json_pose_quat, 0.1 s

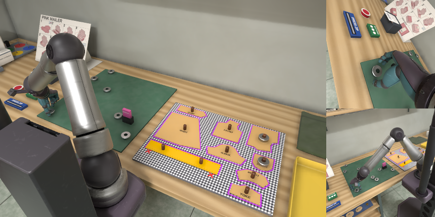R 311 536 33, 0 0 -100, 76 66 0, 59, tips 15 10 124, 24 84 125, 6 84 125, -10 40 66, -22 39 60. Base. Camera -260 -371 746, 70 36 -61, 45 -89 -1
{"arm": {"position": [0.311, 0.536, 0.033], "rotation": [0.001, 0.415, 0.910, 0.001], "gripper": 0.059, "thumb": [0.015, 0.010, 0.124], "index": [0.024, 0.084, 0.125], "middle": [0.006, 0.084, 0.125], "ring": [-0.010, 0.040, 0.066], "little": [-0.022, 0.039, 0.060]}, "base": [0.000, 0.000, 0.000]}

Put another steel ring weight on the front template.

{"arm": {"position": [0.310, 0.537, 0.022], "gripper": 0.036, "thumb": [0.015, 0.022, 0.124], "index": [0.024, 0.072, 0.125], "middle": [0.006, 0.071, 0.125], "little": [-0.021, 0.039, 0.060]}}
